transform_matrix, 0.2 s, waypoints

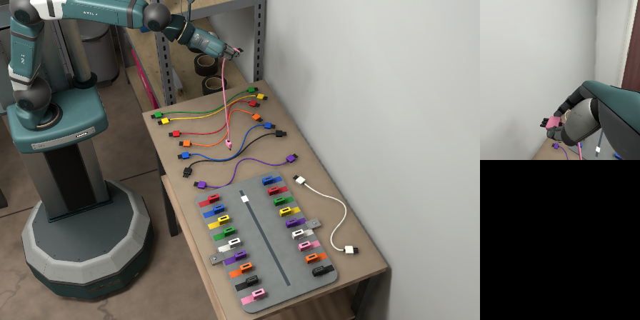R 357 574 450, -18 74 -64, 97 24 0, 12, tips 13 26 124, 16 60 126, 6 45 62. Base. Camera 1509 112 1434, -60 25 -76, 39 92 0
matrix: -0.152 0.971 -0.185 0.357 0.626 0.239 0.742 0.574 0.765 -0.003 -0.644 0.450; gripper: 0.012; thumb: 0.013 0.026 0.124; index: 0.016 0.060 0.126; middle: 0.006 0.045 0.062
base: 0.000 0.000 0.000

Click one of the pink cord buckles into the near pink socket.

matrix: -0.177 0.961 -0.212 0.346 0.617 0.276 0.737 0.605 0.767 -0.001 -0.642 0.460; gripper: 0.000; thumb: 0.019 0.061 0.111; index: 0.023 0.026 0.108
